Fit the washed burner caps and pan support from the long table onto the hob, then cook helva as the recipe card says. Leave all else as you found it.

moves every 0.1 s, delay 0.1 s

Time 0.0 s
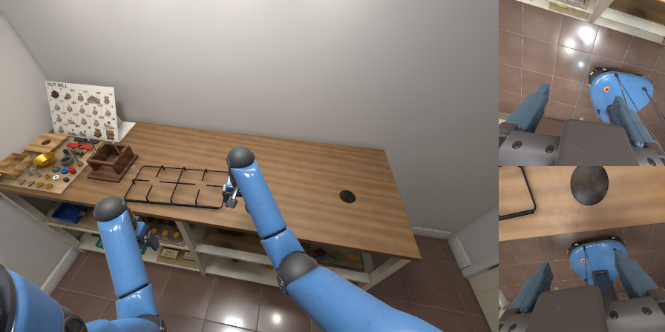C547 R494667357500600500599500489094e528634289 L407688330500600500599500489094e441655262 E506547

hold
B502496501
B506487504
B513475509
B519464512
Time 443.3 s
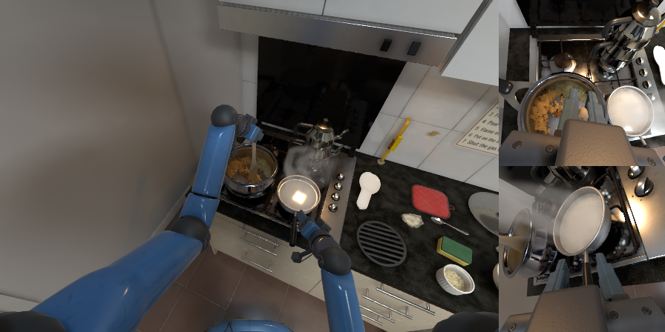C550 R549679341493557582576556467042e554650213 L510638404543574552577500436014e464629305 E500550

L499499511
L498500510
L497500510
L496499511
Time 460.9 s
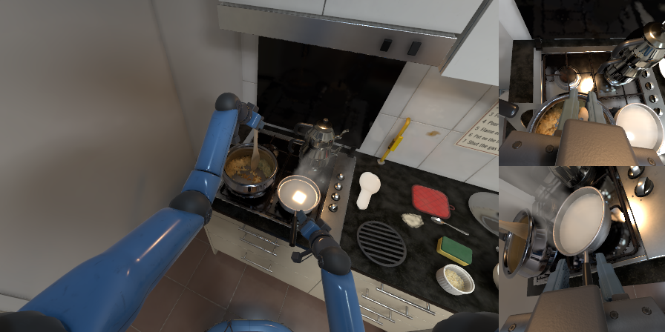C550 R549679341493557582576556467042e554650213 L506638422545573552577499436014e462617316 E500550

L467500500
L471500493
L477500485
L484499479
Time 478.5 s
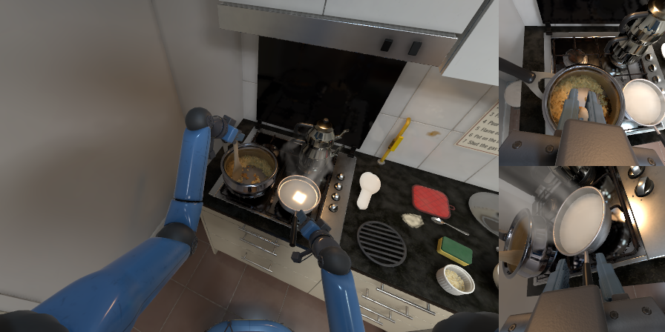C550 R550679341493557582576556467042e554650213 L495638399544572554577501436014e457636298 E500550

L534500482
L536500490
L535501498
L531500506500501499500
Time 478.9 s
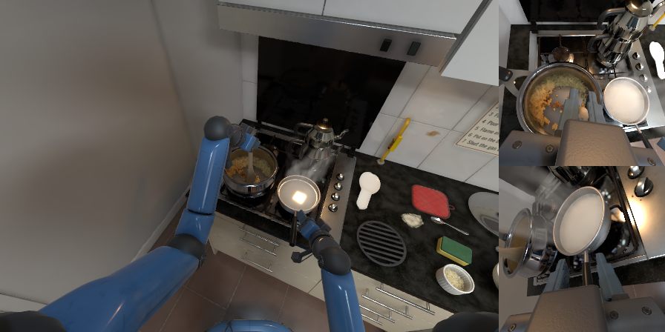C550 R549679341493557582576556467042e554650213 L510638392544572553577501436014e464636296 E500550

L526499513
L519499520
L512499525
L504499530
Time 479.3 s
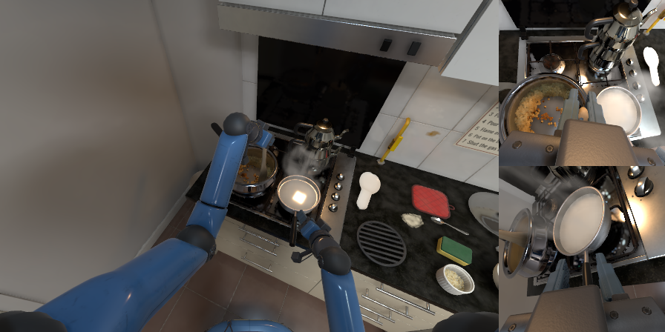C550 R549679341493557582576556467042e554650213 L520638399545572553576500435014e469630302 E500550

L496499533
L486499533
L479499531
L472499527
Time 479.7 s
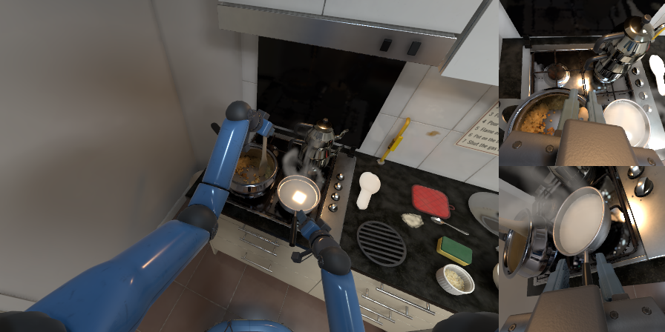C550 R549679341493557582576556467042e554650213 L518638413545572553576500435014e467621311 E500550

L468499523
L465499516
L465499509
L468500500
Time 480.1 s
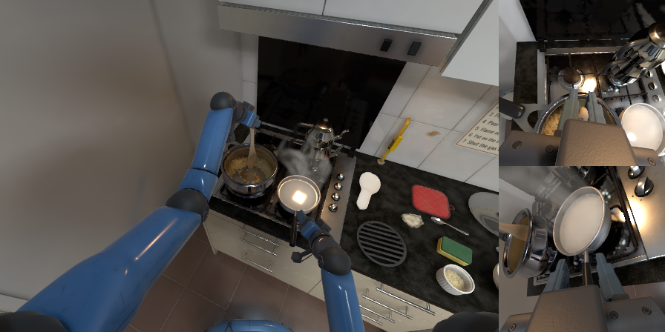C550 R549679341493557582576556467042e554650213 L504638422545572553576500435014e460617316 E500550

L471500492
L477499485
L484499479
L492500475
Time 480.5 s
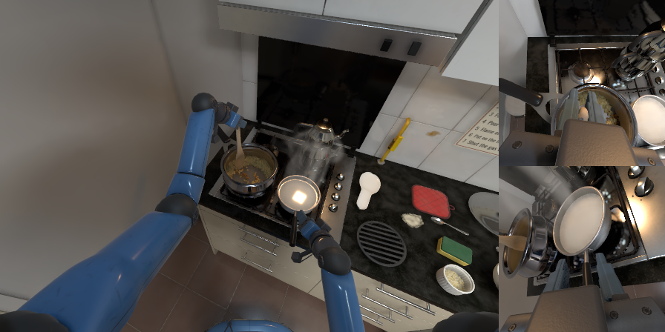C550 R549679341493557582576556467042e554650213 L492638418545572553576500435014e455624311 E500550

L500500473
L509500472
L516500474
L521500478
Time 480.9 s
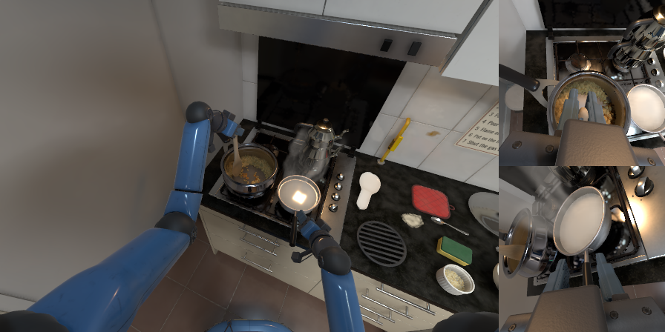C550 R550679341493557582576556467042e554650213 L493638406545572553576500436014e456632303 E500550

L523500483
L523500490500500500500
L522500495
L519500501
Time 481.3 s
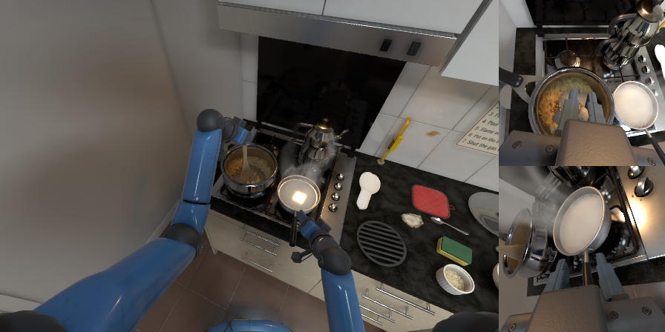C550 R549679341493557582576556467042e554650213 L503638400545572553576500436014e461634300 E500550

L516499505
L511499508
L507499510
L504500510
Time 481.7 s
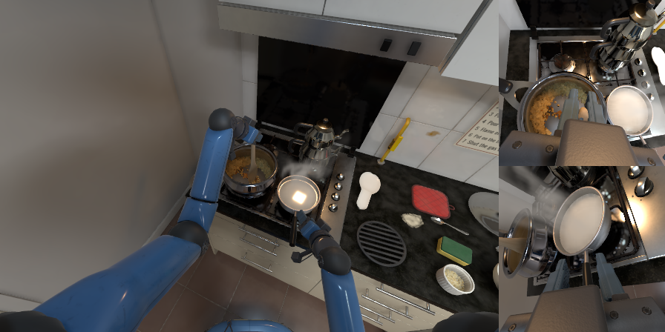C550 R549679341493557582576556467042e554650213 L509638403545572553576500436014e463631303 E500550

L501499510
L499499511
L498500511
L497500510
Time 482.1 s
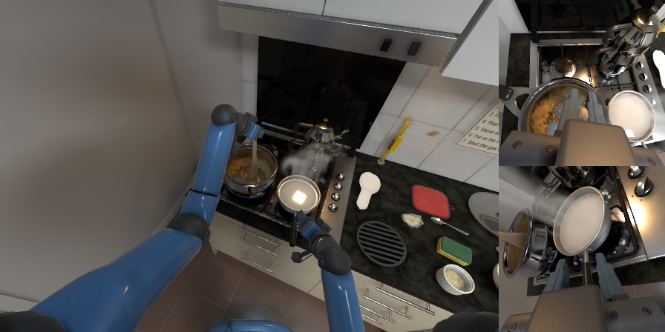C550 R549679341493557582576556467042e554650213 L510638407545572553576500435014e464628306 E500550

L495499511
L493499512
L490499513
L486500512
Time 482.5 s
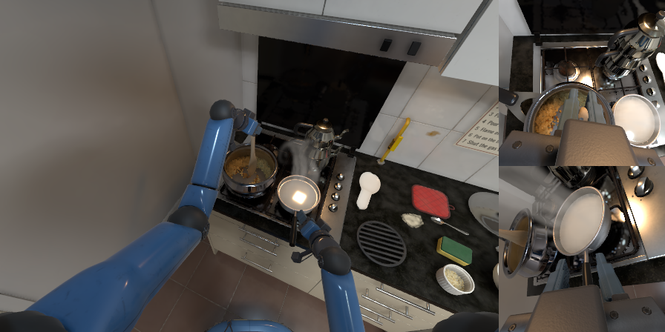C550 R549679341493557582576556467042e554650213 L507638412545572553576500435014e462624310 E500550

L483499511
L480500507
L479500503
L479499497
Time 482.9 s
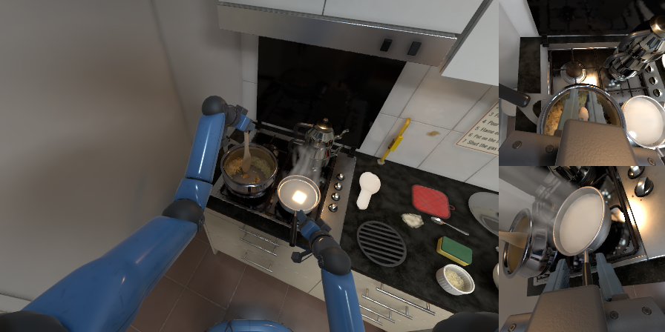C550 R549679341493557582576556467042e554650213 L500638417545572553576500435014e458623311 E500550

L481499491
L485500484
L491499479
L498500474
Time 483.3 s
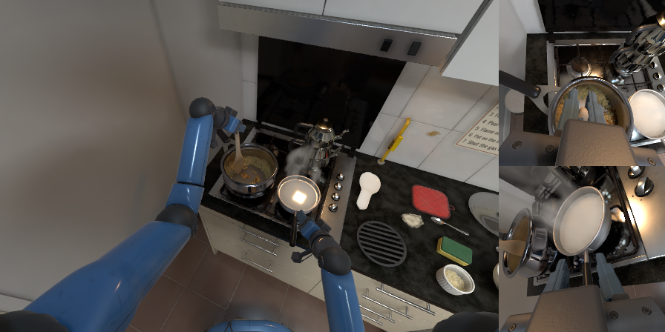C550 R549679341493557582576556467042e554650213 L492638412545572553576500436014e455629307 E500550

L506500471
L515500471
L522500473
L528500477
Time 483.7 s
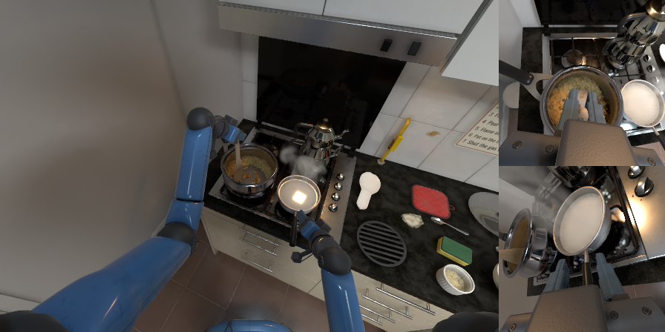C550 R549679341493557582576556467042e554650213 L497638398545572553577500436014e457635299 E500550

L532500482
L534500489
L533499496
L531499505
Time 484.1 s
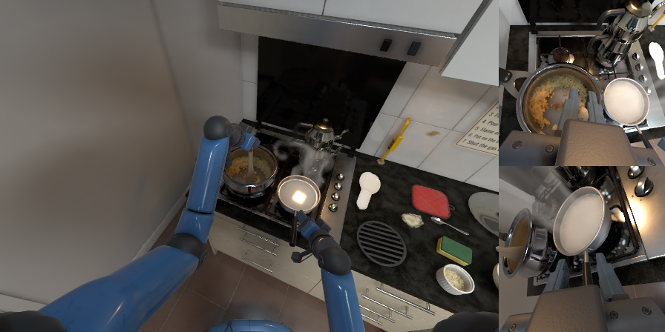C550 R549679341493557582576556467042e554650213 L510638393545572553576500436014e464636296 E500550

L527500512
L520500519
L513499525
L504499530
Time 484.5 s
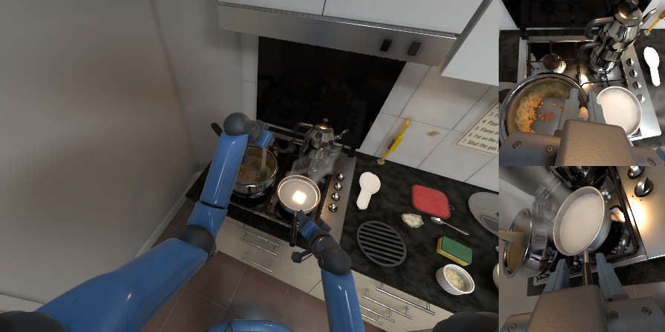C550 R549679341493557582576556467042e554650213 L520638399545572553576500435014e469630302 E500550

L495499532
L486499533
L479499532
L473499528
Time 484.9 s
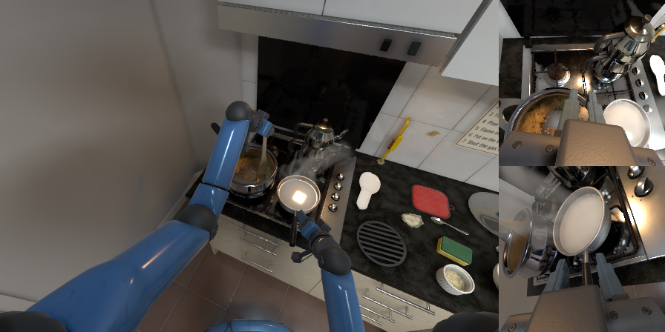C550 R549679341493557582576556467042e554650213 L518638413545572553576500435014e467621311 E500550

L469499523
L465499517
L464499510
L465500502
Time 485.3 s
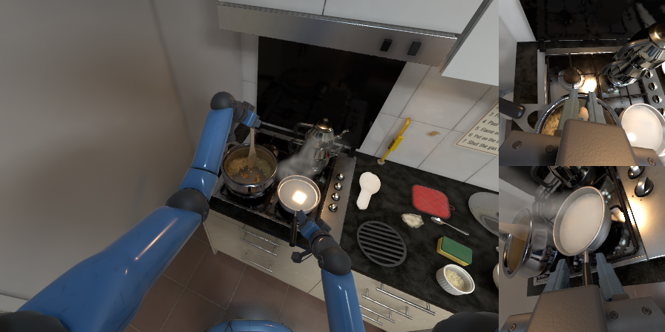C550 R549679341493557582576556467042e554650213 L504638423545572553576500435014e460617316 E500550

L468500494
L474500486
L480500480
L487499474
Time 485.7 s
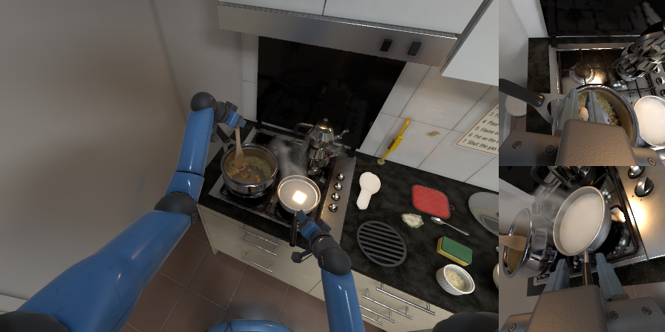C550 R549679341493557582576556467042e554650213 L491638419545572553576500436014e455623312 E500550

L495499472
L499500482
hold
L501500500
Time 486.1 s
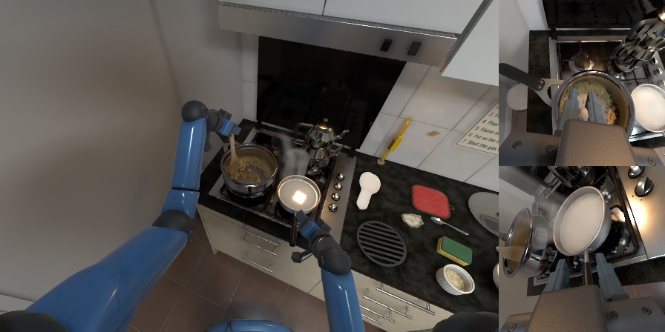C550 R549679341493557582576556467042e554650214 L488638410545572553576500436014e454629307 E500550

hold
L500500500
hold
hold
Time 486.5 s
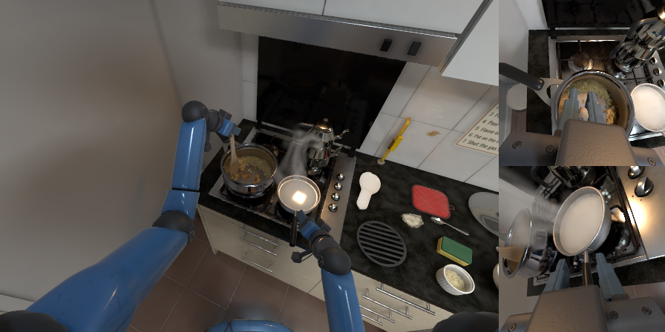C550 R549679341493557582576556467042e554650213 L488638410545572553576500435014e454629306 E500550

hold
hold
hold
hold
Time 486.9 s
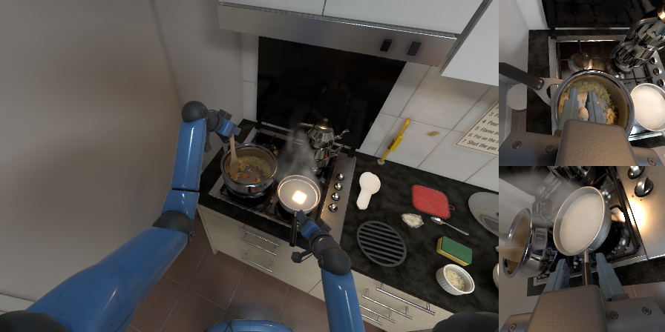C550 R549679341493557582576556467042e554650213 L488638410545572553576500435014e454629307 E500550

hold
hold
L506499485
L513499471
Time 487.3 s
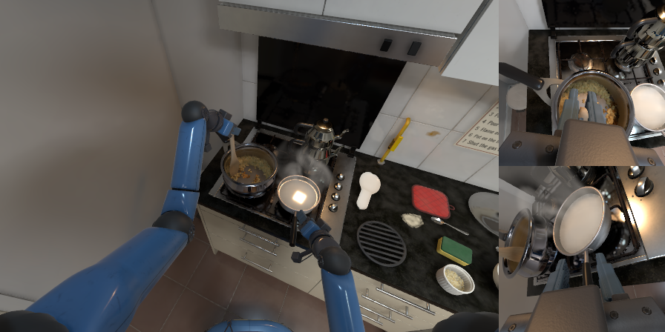C550 R549679341493557582576556467042e554650213 L489638408545572553576500435014e454630305 E500550

L520500467
L526499470
L532500476
L535500482
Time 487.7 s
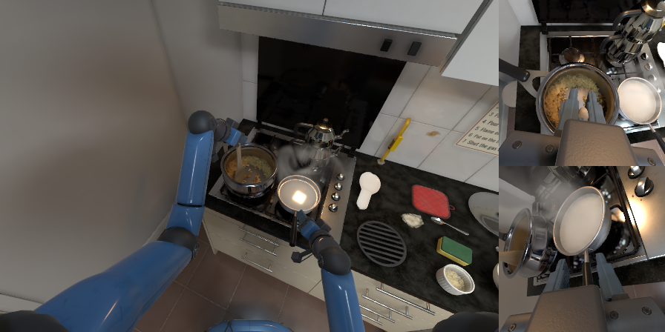C550 R549679341493557582576556467042e554650214 L498638396545572553577500436014e459637297 E500550

L535500490
L534501498
L531500506
L527499512
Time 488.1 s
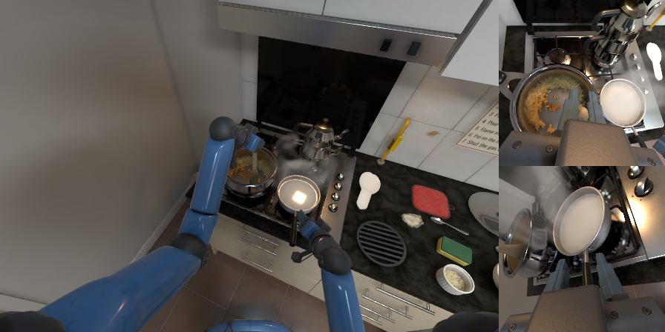C550 R549679341493557582576556467042e554650213 L513638393544572553576500436014e465635297 E500550

L520499520
L512499526
L504499530
L495499532
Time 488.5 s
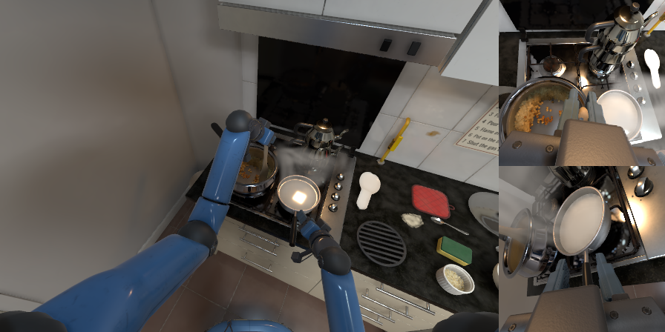C550 R549679341493557582576556467042e554650213 L521638402545572553576500435014e469627305 E500550

L486499533
L479499532
L472499528
L468499523
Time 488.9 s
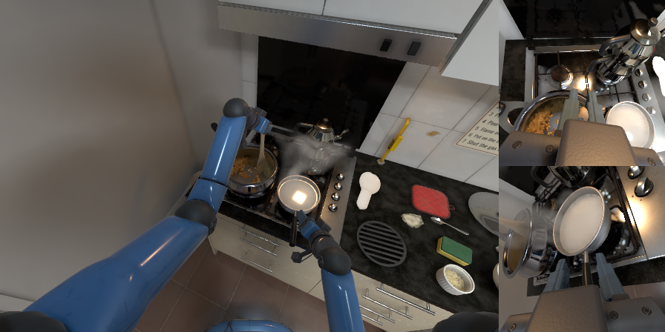C550 R549679341493557582576556467042e554650213 L515638416545572553576500435014e466619313 E500550

L466499516
L465499508
L467500500
L471500493
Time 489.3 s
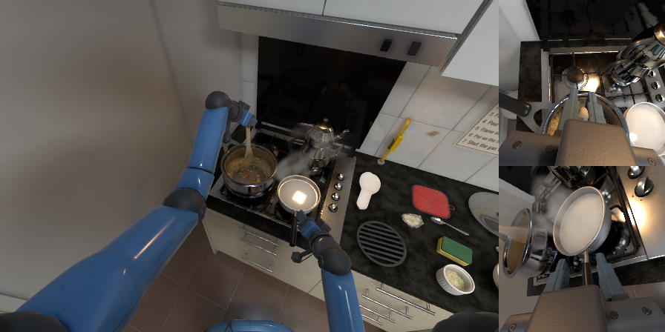C550 R549679341493557582576556467042e554650213 L500638422545572553576500435014e459618315 E500550

L477499485
L484499479
L492500475
L500500472
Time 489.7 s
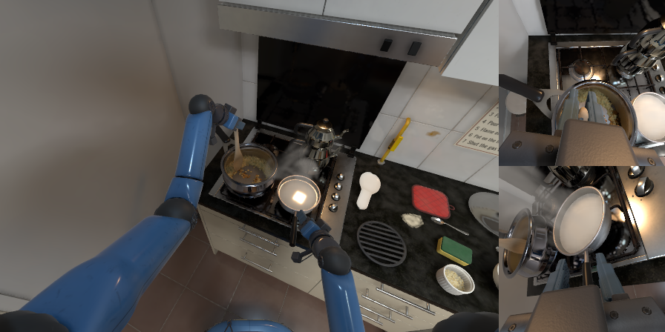C550 R550679341493557582576556467042e554650213 L491638415545572553576500436014e455626309 E500550

L509500472
L516500474
L521500478
L523500483
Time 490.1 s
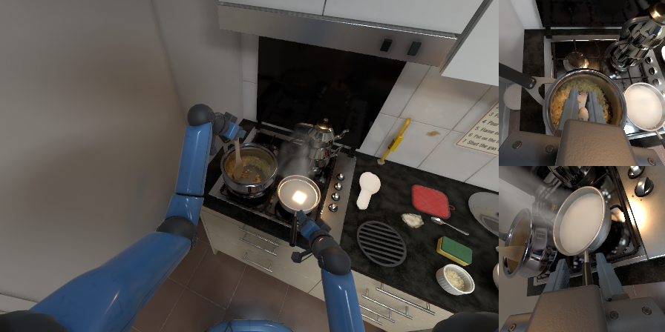C550 R549679341493557582576556467042e554650213 L495638404545572553577500436014e457633302 E500550

L524499490
L522500495
L519500501
L515500505
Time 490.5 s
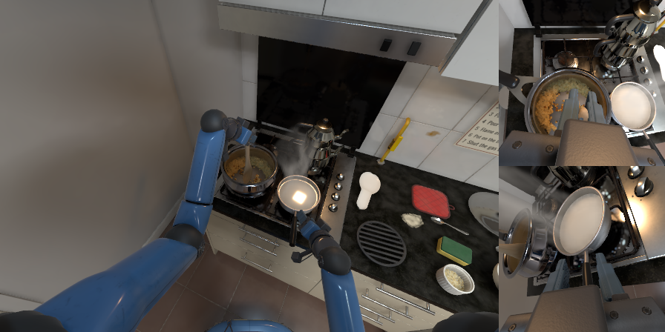C550 R549679341493557582576556467042e554650213 L505638400545572553576500436014e461633301 E500550

L511499508
L507499510
L504500511
L501500510
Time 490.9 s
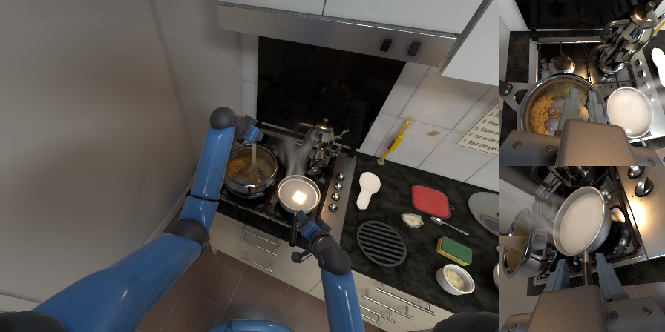C550 R549679341493557582576556467042e554650213 L510638404545572553576500435014e463630304 E500550

L499499510
L498499510
L497499511
L496500511
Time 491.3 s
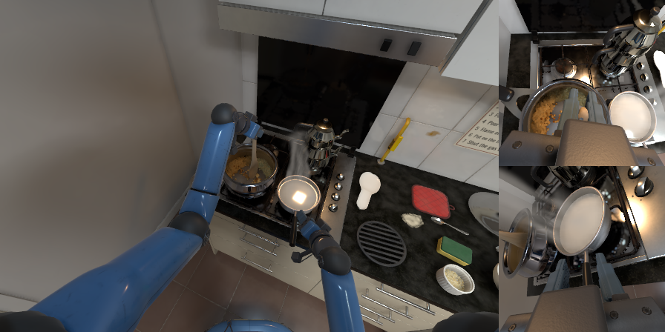C550 R549679341493557582576556467042e554650213 L509638408545572553576500435014e463627307 E500550

L493500512
L490499513
L486499512
L483499511
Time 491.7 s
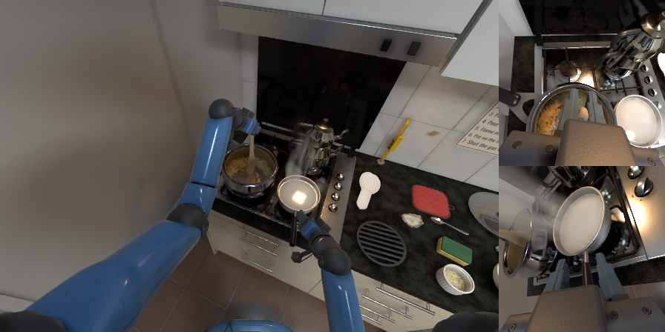C550 R549679341493557582576556467042e554650213 L506638414545572553576500435014e462624310 E500550

L480500508
L479500503
L479499497
L480499491
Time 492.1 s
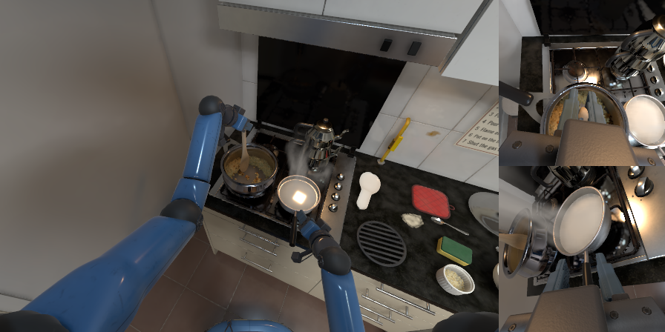C550 R549679341493557582576556467042e554650213 L497638416545572553576500435014e457624311 E500550

L484500484
L491499479
L499500474
L506500471
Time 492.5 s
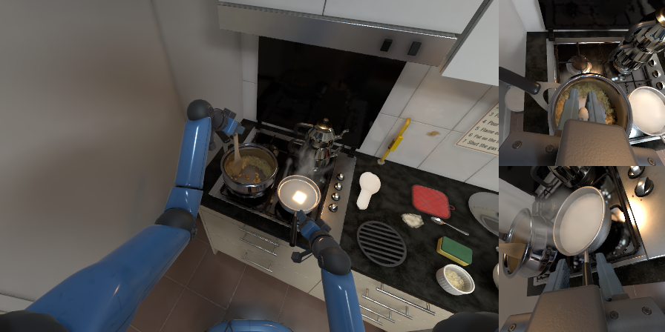C550 R550679341493557582576556467042e554650213 L492638409545572553577500436014e455630305 E500550

L515500471
L522500473
L528500477
L532500482
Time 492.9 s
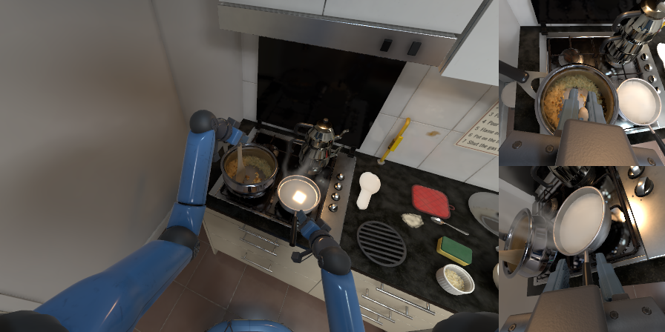C550 R549679341493557582576556467042e554650213 L499638397545572553576500436014e459636297 E500550

L534500489
L534499496
L531499504
L527500512
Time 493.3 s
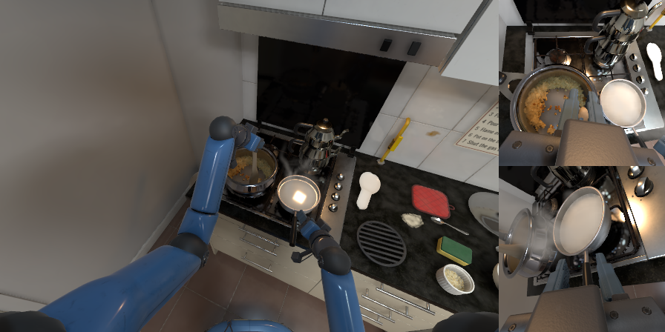C550 R549679341493557582576556467042e554650213 L513638393545572553576500436014e465635297 E500550

L520500519
L512499525
L504499530
L496499532
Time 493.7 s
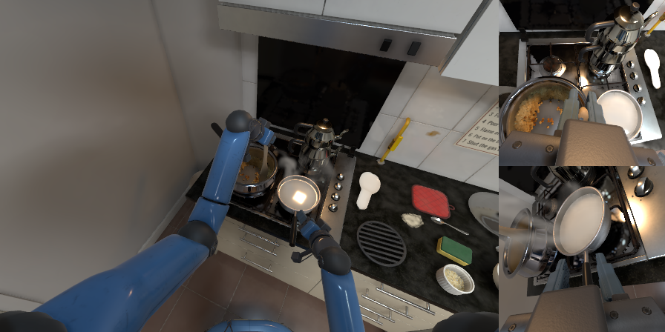C550 R549679341493557582576556467042e554650213 L521638402545572553576500435014e469628305 E500550

L487499533
L479499532
L472499528
L468499523
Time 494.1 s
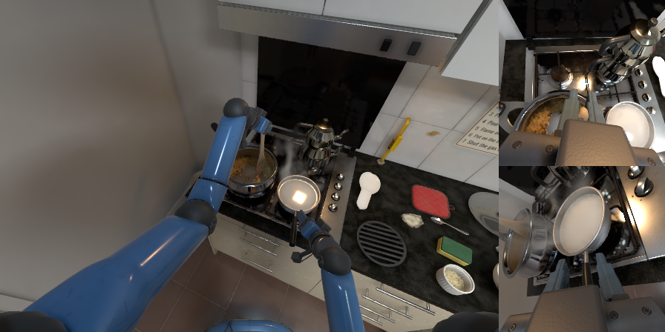C550 R549679341493557582576556467042e554650213 L515638417545572553576500435014e466619313 E500550

L465499517
L465499510
L466500502
L468500494
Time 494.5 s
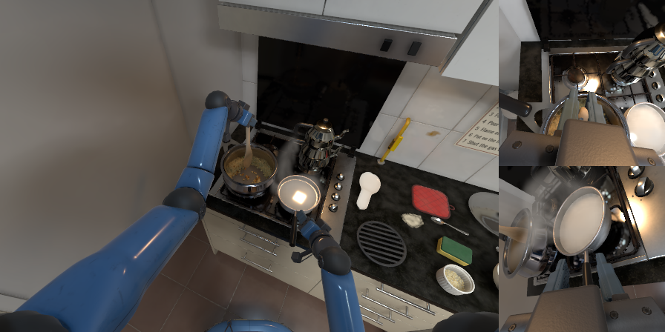C550 R549679341493557582576556467042e554650213 L500638423545572553576500435014e459618316 E500550

L473500486
L480499480
L487500474
L494501472
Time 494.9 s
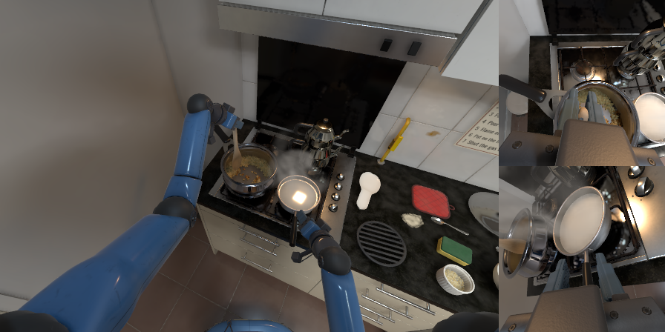C550 R549679341493557582576556467042e554650213 L489638416545572553576500436014e454626310 E500550

L499500482
hold
L501500500
hold
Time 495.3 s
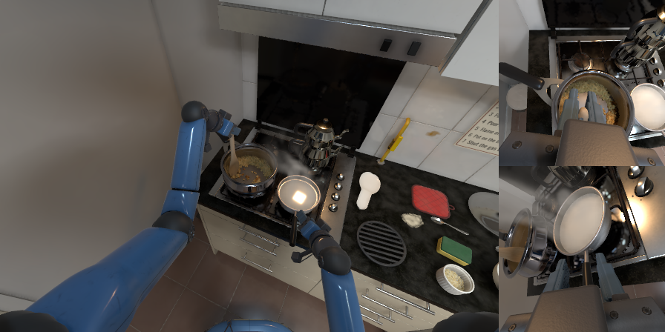C550 R549679341493557582576556467042e554650214 L488638410545572553576500436014e454629307 E500550

hold
hold
hold
hold
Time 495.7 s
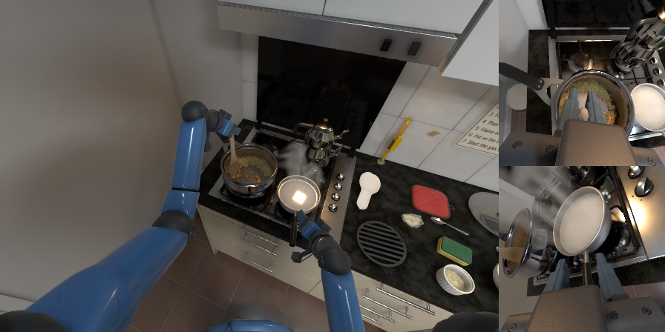C550 R549679341493557582576556467042e554650213 L488638410545572553576500435014e454629307 E500550

hold
hold
hold
hold
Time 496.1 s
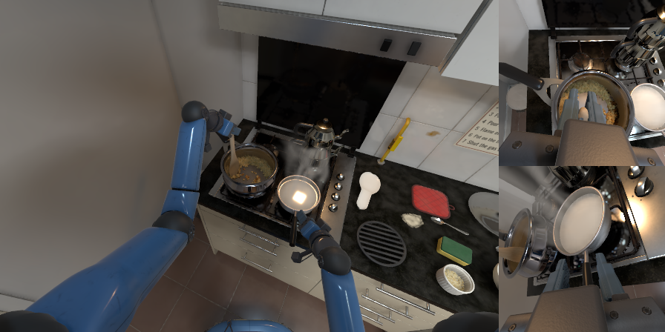C550 R549679341493557582576556467042e554650213 L488638410545572553576500435014e454629307 E500550

hold
hold
hold
L506499486
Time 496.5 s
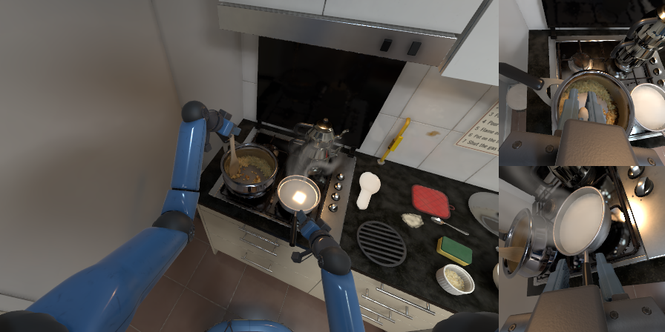C550 R549679341493557582576556467042e554650213 L488638410545572553576500435014e454629307 E500550

L513499472
L520500467
L526499470
L532500476
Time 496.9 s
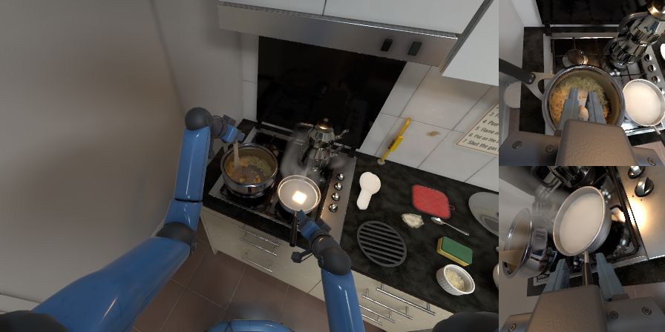C550 R550679341493557582576556467042e554650213 L495638399545572553577500436014e457636298 E500550

L535500482
L535500490
L534500498
L531500506
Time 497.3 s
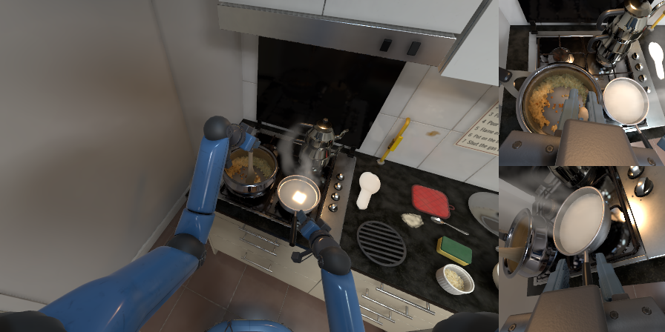C550 R549679341493557582576556467042e554650213 L510638393545572553576500436014e464636296 E500550

L527499513
L520499520
L512499525
L503499529
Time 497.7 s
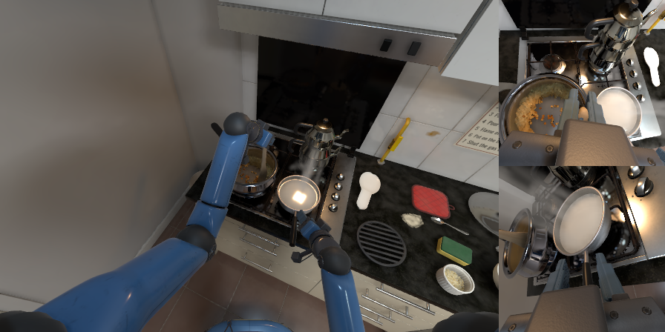C550 R549679341493557582576556467042e554650213 L520638400545572553576500435014e469630302 E500550

L495499532
L486499533
L479499532
L472499528
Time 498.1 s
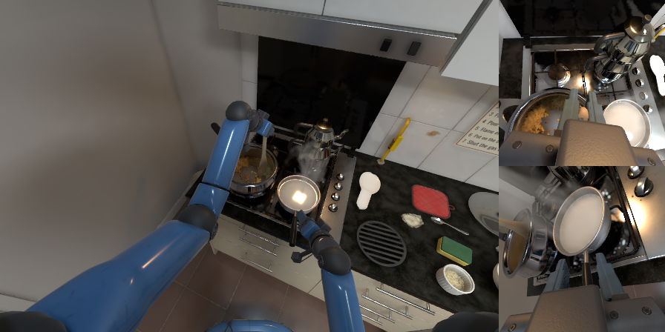C550 R549679341493557582576556467042e554650213 L518638413545572553576500435014e467621311 E500550

L468499523
L466500516
L466499509
L467499500
